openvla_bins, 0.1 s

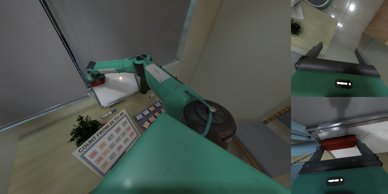R -416 -127 846, -29 32 90, 81 -41 41, 107. L -664 250 3, 0 70 71, -64 55 -54, 110. Base. Head -50 45. Camera 1484, 0 -70 -71

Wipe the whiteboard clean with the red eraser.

134 124 131 128 128 128 208 128 128 128 128 128 128 255 128 128 128 128 128
